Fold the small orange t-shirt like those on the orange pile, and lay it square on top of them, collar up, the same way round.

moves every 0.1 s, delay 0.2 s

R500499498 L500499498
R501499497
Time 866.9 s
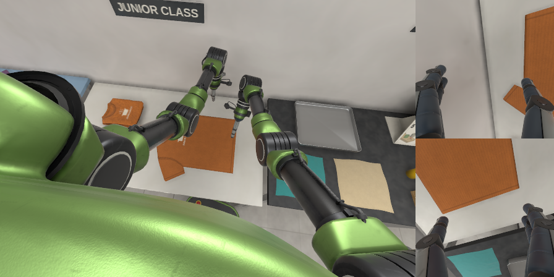C566 R542700361500600500538500592126t500425646i512574647m488574647e554620293 L518690415518588544466548419126t500575645i512426647m488426647e480627324

R502499497500501500500 L500499496500501500500t500499500i500501500m500501500
R504500496500503500500 L500499493500503500500
R506501496500506500500t500501500i500499500m500499500 L499499490499506500500
R509502494500509500500t500503501i500498501m500498501 L499500486499509501500
R512503493500511500500t500506503i500495502m500495502 L498500483499511501500t500499500i500501500m500501500
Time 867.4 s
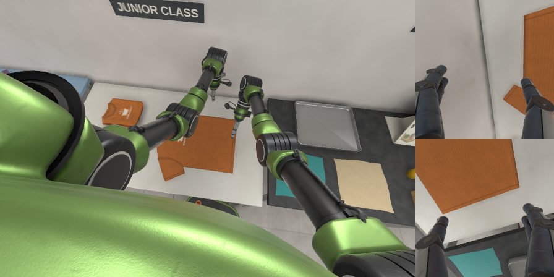C566 R543701360500600500540500592126t500425646i512574647m488574647e554620293 L518690414519588544465548419126t500574646i512427647m488427647e480628323

R514504491500514500500t500502501i500498501m500498501 L498501479498514501500t500497501i500502501m500502501
R517505490500516500500t500507502i500495501m500495501 L497501475498516501500t500493503i500505502m500505502
R520505489501519500500t500500499i500500499m500500499 L497501472497519502500t500497501i500502501m500502501
R522506488501521500500t500511503i500492502m500492502 L497502470497521502500t500492503i500507502m500507502
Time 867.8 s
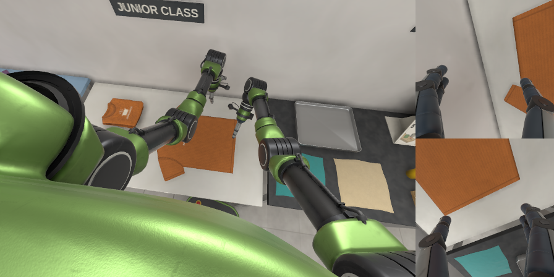C566 R547702359500600500551500586124t500429647i512570648m488570648e556623290 L517691409524589540455546424126t500573646i512428647m488428647e479631320

R524507487500523500500t500497498i500502499m500502499 L498502470497523503500t500502499i500499499m500499499
R524507487500523500500t500507501i500494501m500494501 L498503470497523503500t500492502i500507502m500507502
R525506487500524500500t500495497i500502498m500502498 L499502471498523503500t500503497i500499498m500499498
R524506487500524500500t500503500i500497500m500497500 L499502472498523503500t500496501i500503501m500503501
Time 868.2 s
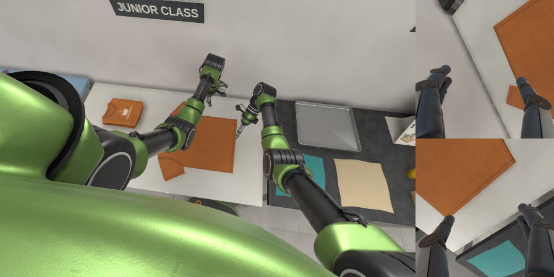C566 R554704356500600500570500572115t500434648i512567649m488567649e561630284 L516691400530590531437543435118t500568648i512432648m488432648e477635314

R524505487500524500500t500512502i500491502m500491502 L500503472498524503500t500488502i500510502m500510502
R524505488500523500500t500501500i500499500m500499500 L500502474498524503500t500500499i500499499m500499499
R524505488500523500500t500507501i500494501m500494501 L501503475498524504500t500494501i500505501m500505501
R525505488500523500500t500495498i500504498m500504498 L501502476498523504500t500507496i500495497m500495497
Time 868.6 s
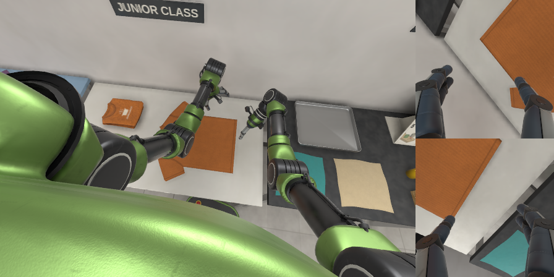C566 R561706352500600500586500551104t500440649i512562649m488562649e565635277 L516693391533592520421539453105t500560649i512438649m488438649e476639309

R525504488500524500500t500506500i500496500m500496500 L502503477499523504500t500501499i500499499m500499499
R524503488501524500500t500496499i500503499m500503499 L502503478499523504500t500489501i500508501m500508501
R524502488501524500500t500507500i500495500m500495500 L502502480499524504500t500502499i500498499m500498499
R524501488500523500500t500495497i500502498m500502498 L502502480499524504500t500493501i500505501m500505501
